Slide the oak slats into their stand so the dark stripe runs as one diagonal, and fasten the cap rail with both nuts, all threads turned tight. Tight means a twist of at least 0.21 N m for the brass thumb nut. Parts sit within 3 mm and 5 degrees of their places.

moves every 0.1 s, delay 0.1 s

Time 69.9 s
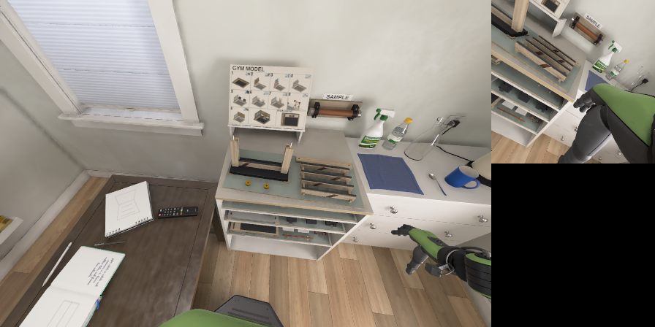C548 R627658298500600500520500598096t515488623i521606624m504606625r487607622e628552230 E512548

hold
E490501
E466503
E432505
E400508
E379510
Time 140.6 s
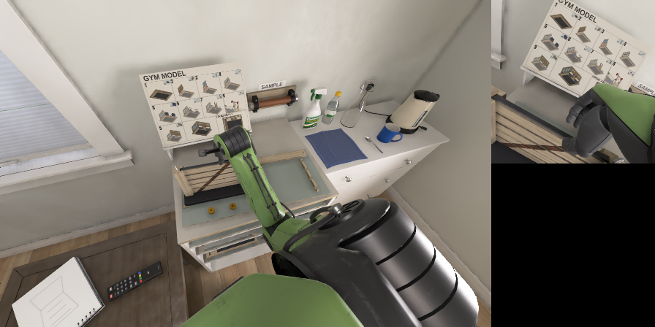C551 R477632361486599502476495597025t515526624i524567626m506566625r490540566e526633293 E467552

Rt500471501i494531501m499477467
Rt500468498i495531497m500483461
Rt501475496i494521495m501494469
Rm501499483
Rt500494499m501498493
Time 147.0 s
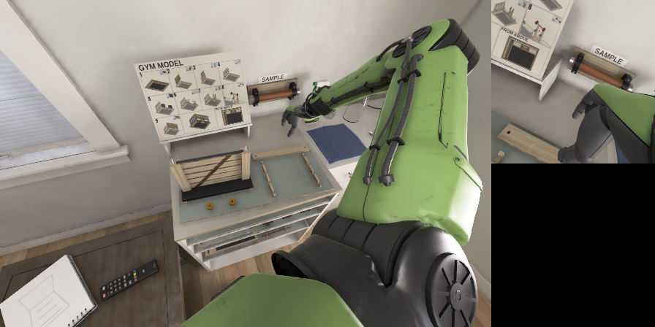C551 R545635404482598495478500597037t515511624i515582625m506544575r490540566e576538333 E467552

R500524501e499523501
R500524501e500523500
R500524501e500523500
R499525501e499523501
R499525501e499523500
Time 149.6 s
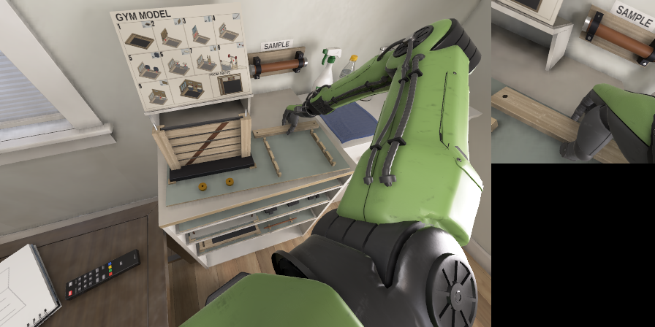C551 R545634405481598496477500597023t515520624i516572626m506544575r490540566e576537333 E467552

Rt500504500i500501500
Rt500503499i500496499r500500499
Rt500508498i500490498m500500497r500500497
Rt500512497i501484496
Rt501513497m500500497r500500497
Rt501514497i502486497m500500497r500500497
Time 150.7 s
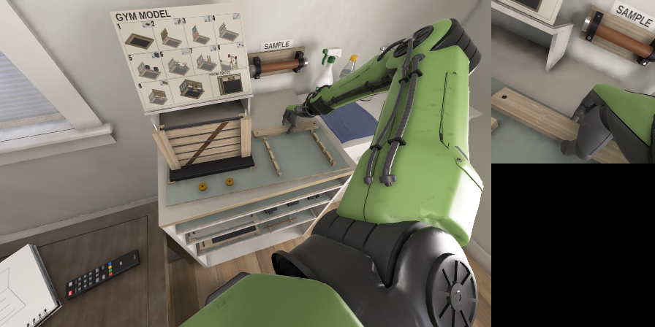C551 R545634405481598496477500597020t515522624i515570625m506544567r490540559e576537333 E467552

R500490500e500491500
R500484499m500500497e500484500
R499479499m500501498r500501499e500480500
R500474499e502478499
R500471499e503477498
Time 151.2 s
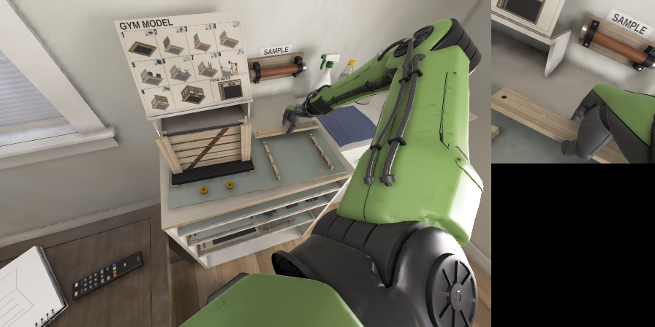C551 R545633405480598496477500597020t515522624i515570625m506545564r490542556e577537333 E467552

R500472499e502477499
R500473499e501477499
R500475499e500477500
R500474499e500477500
R500475498e500477500
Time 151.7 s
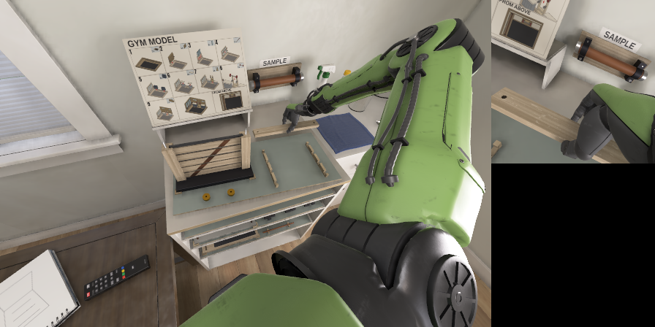C551 R544632405480598496476499597020t515522624i515570625m506545563r490542556e577537332 E467552

R500474498e500477500
R500476498e500477500
R500476499e500477500
R500475499e500477500
R500474499e500477500
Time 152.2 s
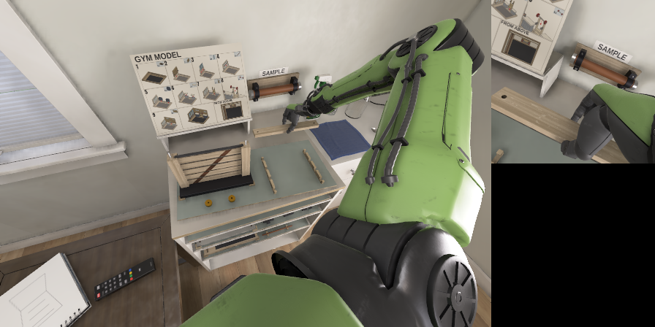C551 R544633405480598496476499597020t515522624i515570625m506545563r490542556e577537332 E467552

R500474498e500477500
R500477498e499477500
R500481498e497478502
R500487499e497484502
hold
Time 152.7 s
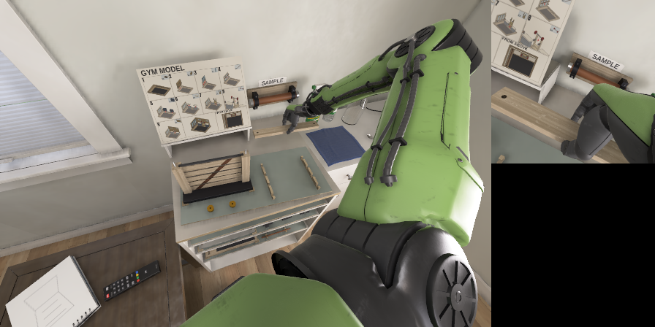C551 R545634404481598496477500597020t515522624i515570625m506545563r490542556e577537333 E467552

hold
hold
hold
hold
R498500495502501501500
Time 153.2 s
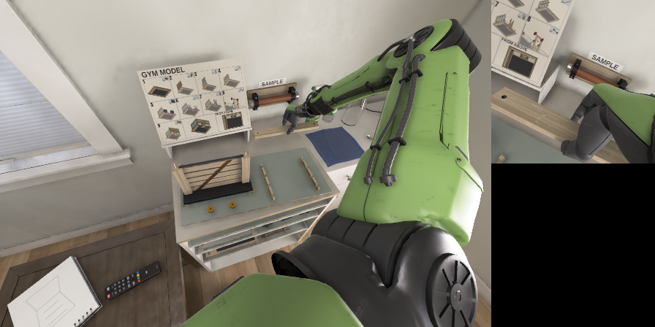C551 R545634404481598496477500597020t515522624i515570625m506545563r490542556e576537333 E467552

R496501489505501503500
R495503482508503504500
R494504477510504505500
R492503473512505505500
R489501472513506505500
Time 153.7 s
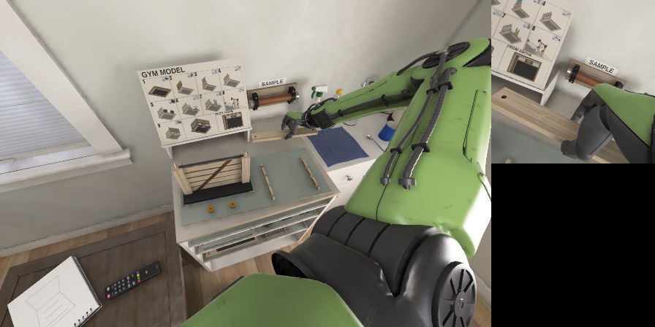C551 R542636396474596512483484597020t515522624i515570625m506545563r490542556e591544323 E467552

R486500474513507505500
R484498478513507504500
R481496482512507502500
R479495486510507501500
R477494489508507500500
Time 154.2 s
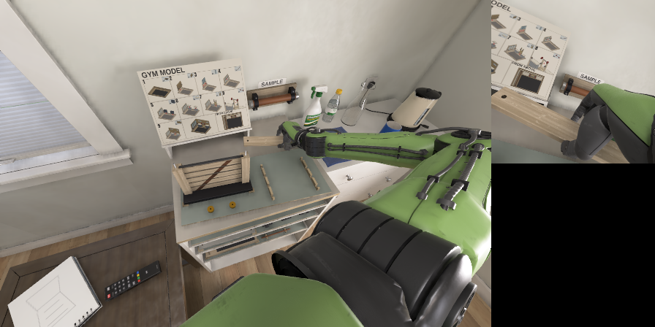C551 R533634386472589535497462593020t515522624i515570625m506545563r490542556e603576305 E467552

R474492491506507500500
R472491493504506499500
R470491495502505498500
R467490496500504498500
R465489496498503498500
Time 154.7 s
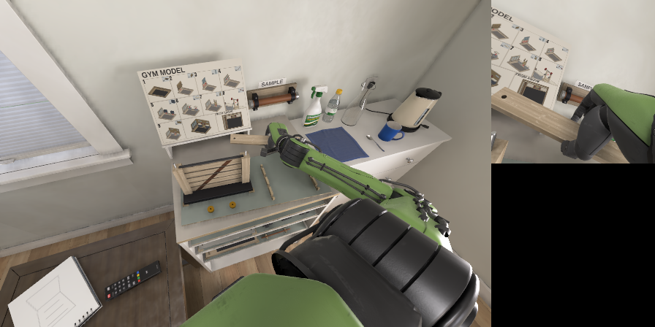C551 R518630383478588543506457590020t515522624i515570625m506545563r490542556e587611296 E467552

R461487495496501498500
R458487494493499497500
R455486491490497497500
R453486488488495498500
R453487484487493498500
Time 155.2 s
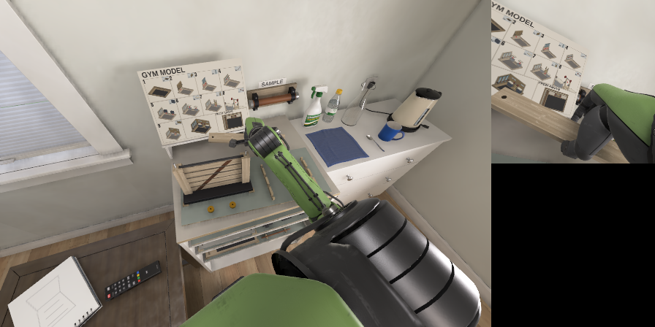C551 R497623378481594530502470595020t515522624i515570625m506545563r490542556e551628300 E467552

R455488481486492498500
R458490476486491499500
R460494473486490500500
R464500472489489500500
R470504474492490501500
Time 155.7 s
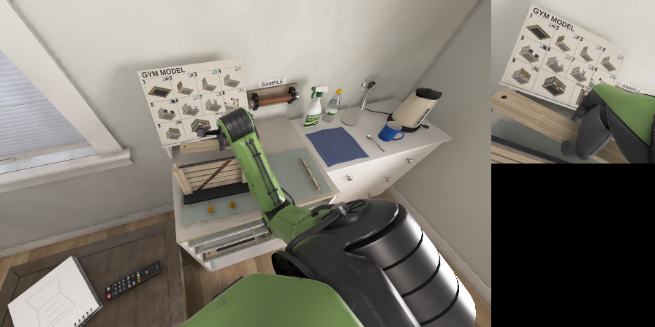C551 R475620365480598504485493599020t515522624i515570625m506545563r490542556e521629302 E467552

R480508481495493501500
R488510489497495501500
R495507495
hold
hold
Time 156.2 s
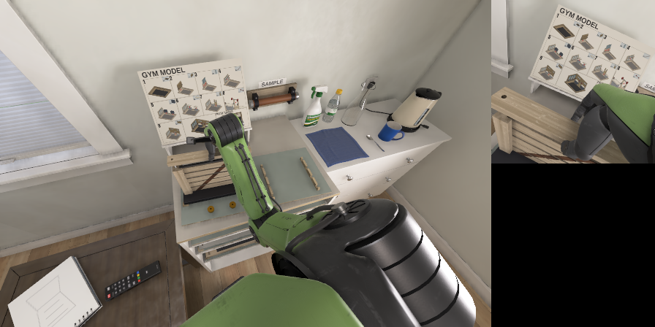C551 R469623359480598497477498597020t515522624i515570625m506545563r490542556e516630297 E467552

R499502500499500500500
R499504500
R500504501499500500500
R500504500
R501504500
R500504500
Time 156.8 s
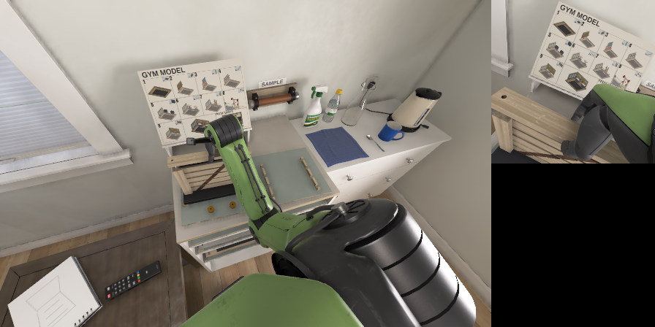C551 R469625359480598496478499597020t515522624i515570625m506545563r490542556e516630296 E467552

R500503500
R500503500
R500502500500500500500
hold
hold
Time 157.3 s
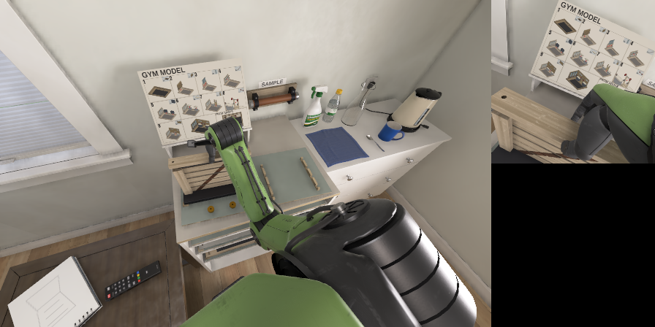C551 R469627360480598496478499597020t515522624i515570625m506545563r490542556e517631296 E467552

R500504499
R500509499
R500511500
R500510500
R501507500
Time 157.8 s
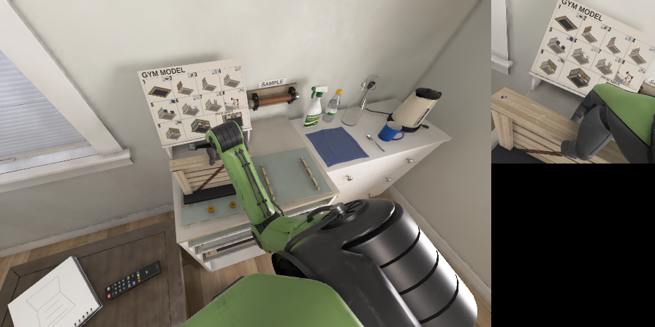C551 R469630360480598496478499597020t515522624i515570625m506545563r490542556e518632294 E467552

hold
R500501500
hold
Rt501510498i501489498m500500499r500501500
Rt500503499i500496499m500500499r500501500
Rt500499500i500501500m500500501r500499500
Rt500498500i500502500m500500501r500499500
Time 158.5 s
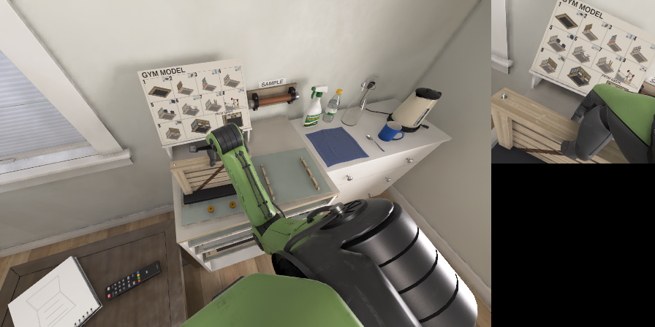C551 R469631360480598496478499597022t515521624i515571625m506545563r490543556e519632293 E467552

Rt500497500i500503500
Rt500496500i500504500
Rt500490500i500510500m500499504r500499504
Rm500499507r500499505
Rm500499507r500499505
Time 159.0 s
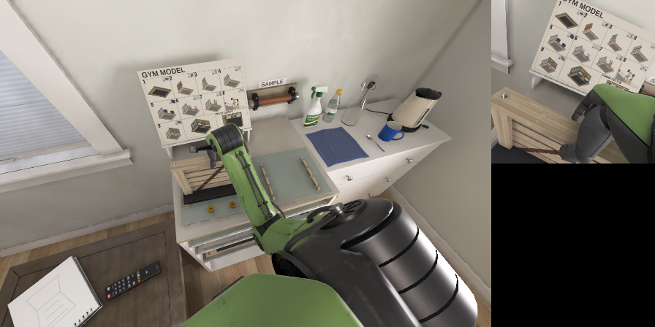C551 R469632360480598496478499597035t515512624i515581625m506544567r490541559e519632293 E467552

R500500500m500500506r500499506
Ri500501500m500500504
hold
Rr500500502
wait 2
R500498500
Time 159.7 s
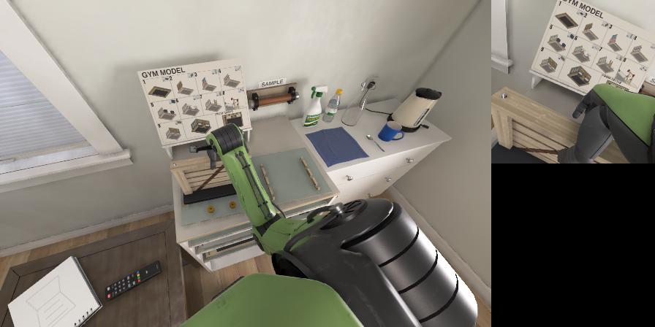C551 R469632360480598496478499597038t515510624i515583625m506543574r490540566e519632293 E467552

R500491500e499492501
R500482500e499483501
R500475500e499477501
R500473499e498476502
R500475499e499477502
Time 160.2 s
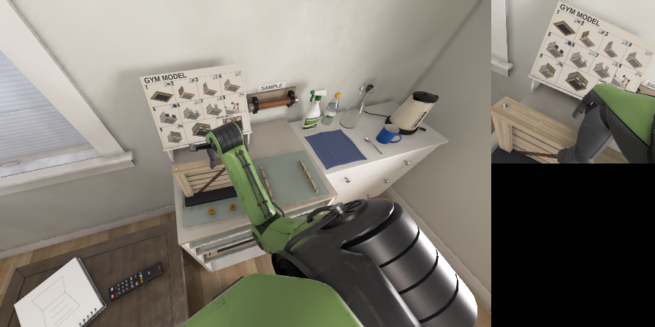C551 R469630360480598496478499597038t515510624i515583625m506543574r490540566e518632294 E467552

R500479500e500479500
R500486500e502481497
R500494500e502488496
hold
hold
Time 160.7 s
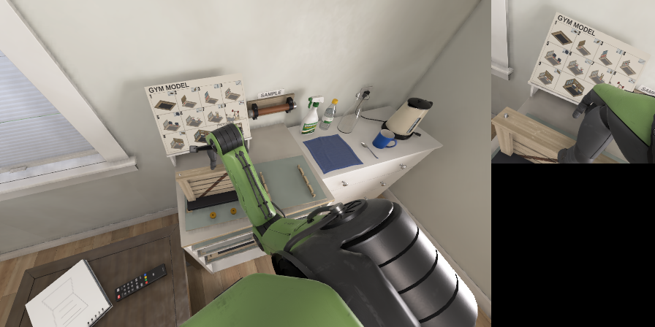C551 R469632360480598496478499597038t515510624i515583625m506543574r490540566e519632293 E467552

R500500499t500501500i500499500
R504502492500499499500t500506500i500495500
R509506483500498498500
R514511473501496498500i500495500
R517516468502495497500t500504500i500495500
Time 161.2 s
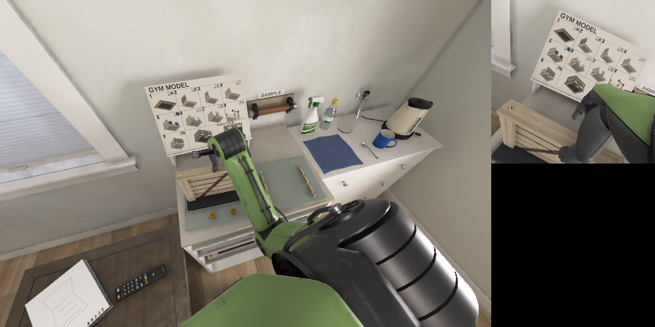C551 R473634353482598496475499597031t515515624i515578625m506543574r490540566e522635287 E467552

R519524467501494496500
R519532469501494496500t500503500
R516539475501494496500t500503500i500496500r500500499
R514543481501493495500t500502500i500499500r500501500
R511546487501494495500t500504500i500496500r500500499
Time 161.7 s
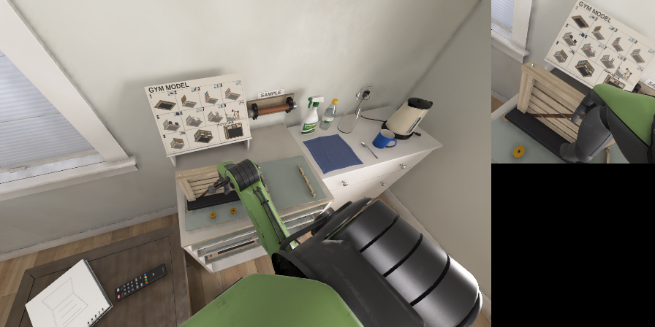C551 R482651339490599497464499593024t515519624i515573625m506543574r490540566e535640267 E467552

R509549492502494496500t500500501i500501500r500500501
R507550496502495496500t500499500
R507549497502495496500
R505545499501495496500i500501500
R503540500501495497500
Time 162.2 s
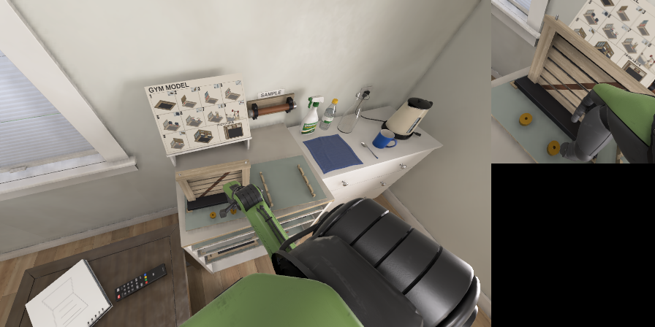C551 R486677337498600499455500589025t515519624i515574625m506543574r490540567e542639257 E467552

R501532500501496498500r500500499
R501523500501497499500
R501511500
hold
R500500500500500500500
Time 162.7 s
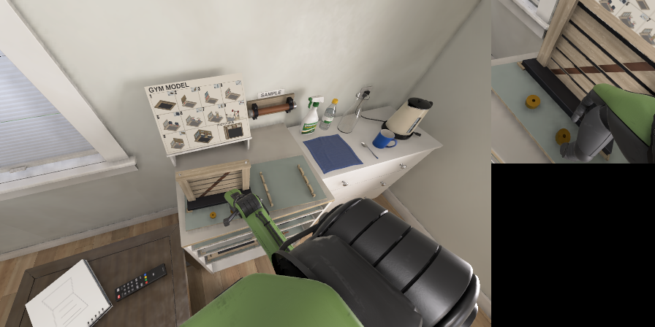C551 R487687337500600500451500587025t515519624i515574625m506543574r490540566e543639256 E467552

hold
R499501501
R500508500
R500516500
R500518499
R500515500
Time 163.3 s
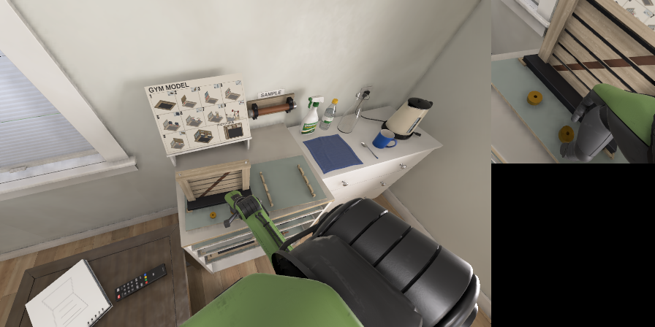C551 R487692337500600500451500587025t515519624i515574625m506543574r490540566e542639256 E467552

R500509500
hold
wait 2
Rt500505500i500495500
hold
Ri500495500
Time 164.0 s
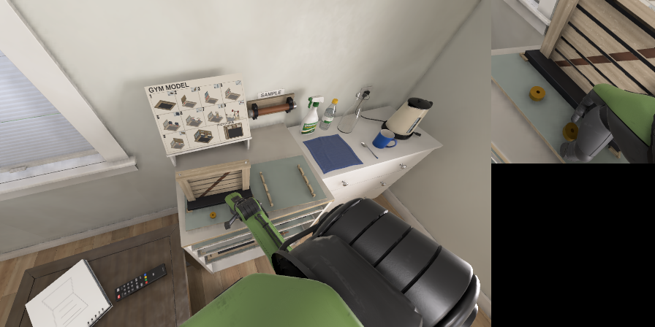C551 R487695337500600500451500587022t515521624i515572625m506543574r490540566e542639256 E467552

Rt500504500i500495500
Ri500495500
Rt500503500i500495500
Rt500504500i500495500
Rt500499500i500499500
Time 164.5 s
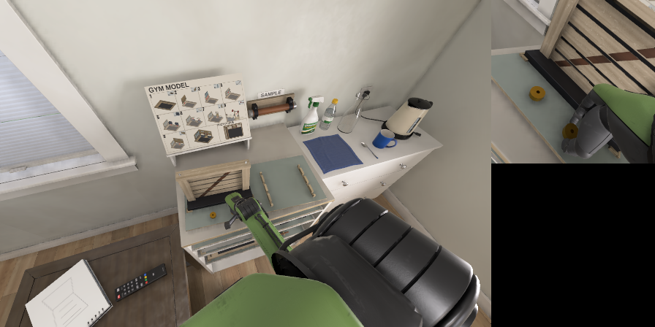C551 R487695337500600500451500587014t515526624i515565626m506543574r490540566e542639256 E467552

Rt500504499i500495498
Rt501509498i501491497m500500497r500500497
Rt501512497i501489497
Rm500500497r500500497
Rt501512497m500500497r500500497
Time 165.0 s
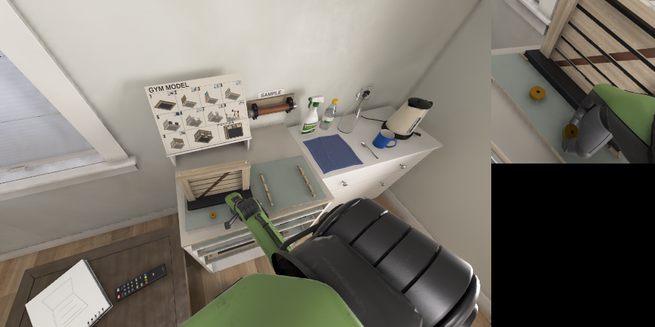C551 R487695337500600500451500587012t515527624i515564625m506544571r490540563e542639256 E467552

Rm500500497
Rt501511498i502489497m500500497r500500497
Rm500500497r500501497
hold
R500495500t500511497m500500497r500501498
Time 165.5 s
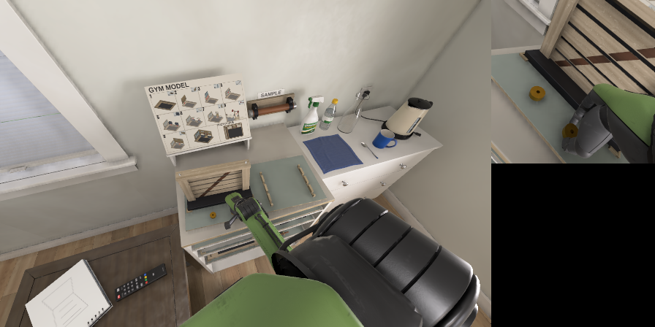C551 R487695337500600500451500587012t515527624i516564625m507544567r490541558e542639256 E467552

R500486500
R502475501500502501500m500500497r500501498
R504465502499504501500
R507458504499506501500
R509454506499507501500t501510498m500501499r500501499
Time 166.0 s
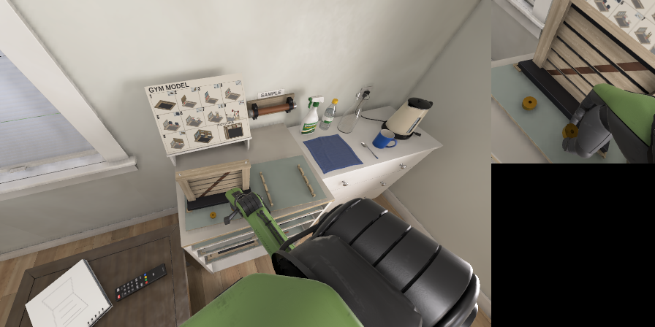C551 R489681337498600499455500589012t515527624i516564625m507544563r490542556e544639258 E467552

R511453508499508500500
R511454509500508500500
R511454511500508500500
R511454513500509499500
R510455516500510499500
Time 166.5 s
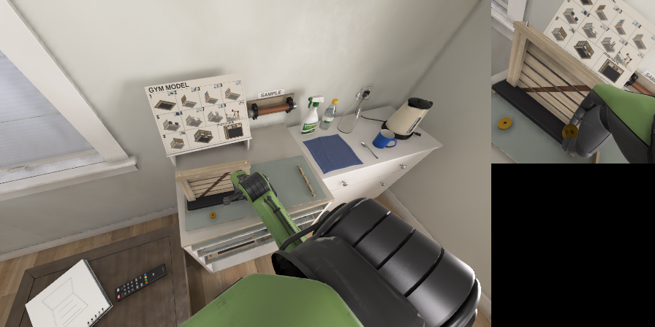C551 R494656342498600499469500595013t514527624i516564625m507545562r490543555e547638269 E467552

R510457520501511499500
R509461526501512499500t502511497
R509467533501513499500
R508476537500513499500
R507488538500511499500
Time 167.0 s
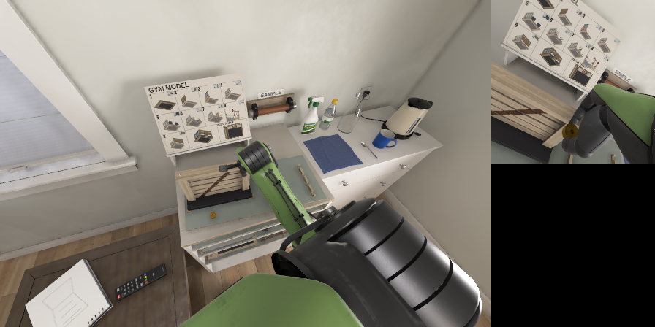C551 R499638357499600501491499600013t515527624i516564625m507545562r490543555e545634291 E467552

R505498532500508499500
R504506520500505500500
R503508509500502500500
hold
hold
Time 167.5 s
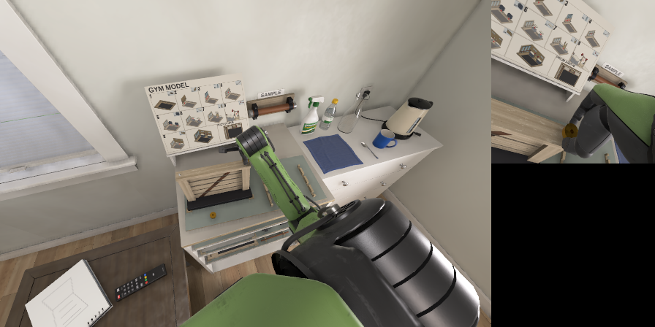C551 R501639366500600500499500600013t515527624i516564625m507545562r490543555e544631297 E467552

hold
hold
R499502501501498499500
R499503502501497498500
R499504501
R499504501500499500500
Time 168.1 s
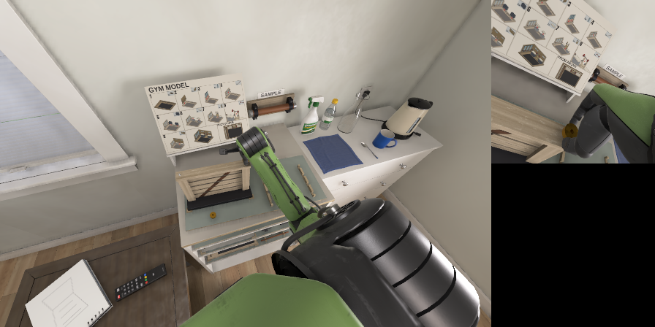C551 R501640367501600501496499600013t515527624i516564625m507545562r490543555e545631297 E467552

R500505500500499500500
R500505499
R500504499
R500504500
hold
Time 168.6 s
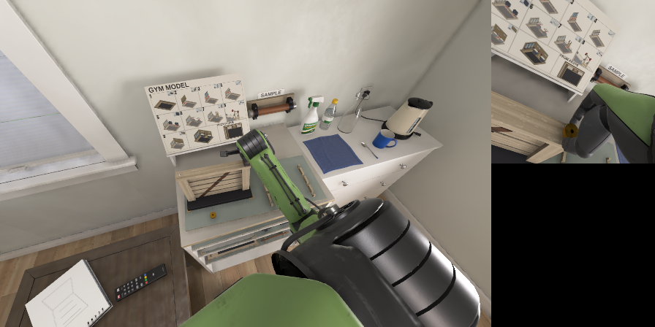C551 R500643367501600501495499600012t515527624i516564625m507545562r490543555e545632296 E467552

hold
Rt500504499i500496499m500500501
Rt500498500i500502500m500500502r500499502
Rt500495500i501505500m500500503
Rt496496500i504503500r500499503
Rt490500500i510500500m500500502
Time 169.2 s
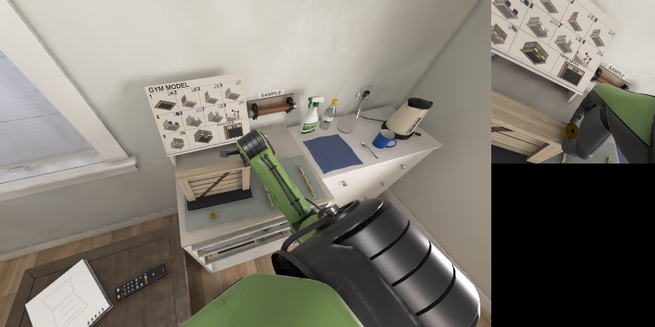C551 R501643367501600501495499600018t514523624i517568625m507545565r490542558e545632296 E467552

Rt485505500i514495500m500500502r500500502
Rt486508500i513493500
Rt493508500i507492500m500500502r500500501
Rt500508500i500493499r500500501
Rt505508500i495493499
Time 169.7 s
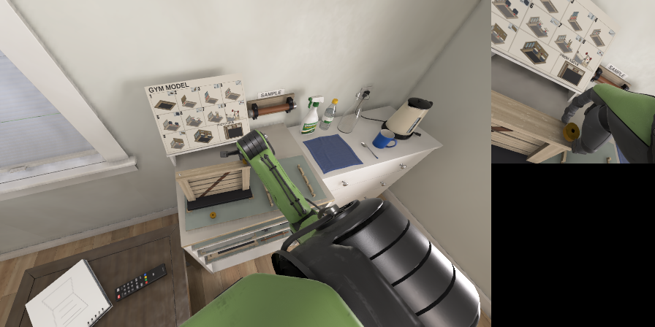C551 R501643367501600501495499600005t499532624i532559625m507545568r490542560e545632296 E467552

Rt506505500i495495499r500500501
Rt506504500
Rt507503500i497497499m500500501
Rt508502499i495498498
Rt510502499i494499499r500500501
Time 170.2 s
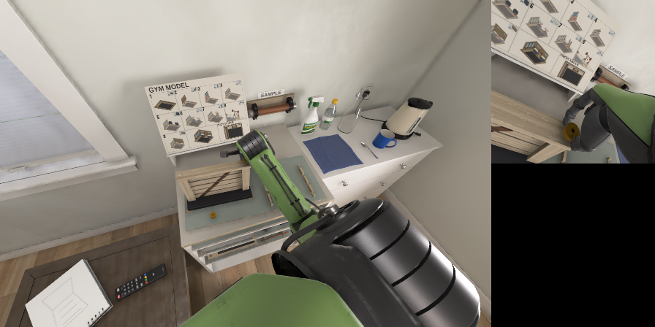C551 R501643367501600501495499600006t502531624i528559626m507545569r490542561e545632296 E467552

Rt511502499i493499499
Rt511503499i493498499
Rt511504499i493497499
hold
Rt506501500i496500500
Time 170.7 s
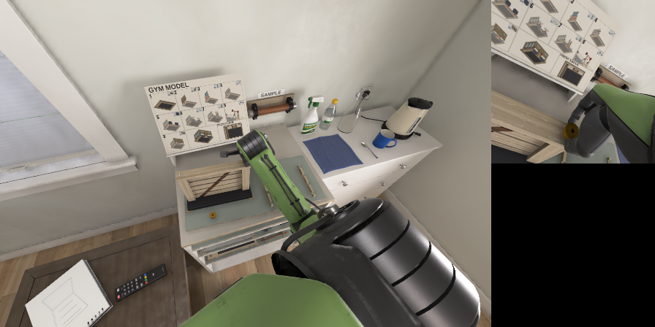C551 R500643367501600501495499600013t513527624i517565626m507545569r490542561e545632296 E467552

Rt504498500i498502500
Rt503496499i499504499
Rt499497499i501503499
Rt492499500i507501500
Rt485503500i513497500
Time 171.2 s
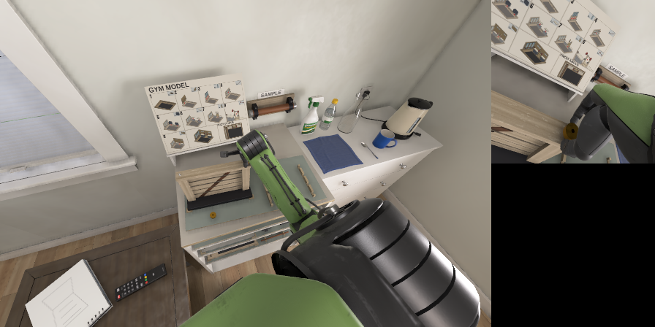C551 R501643367501600501495499600019t514523624i517568625m507545569r490542561e545632296 E467552

Rt483507500i515493500
Rt489509500i510492500
Rt497508500i503493500
Rt504508500i497493499
Rt506507499i495493498
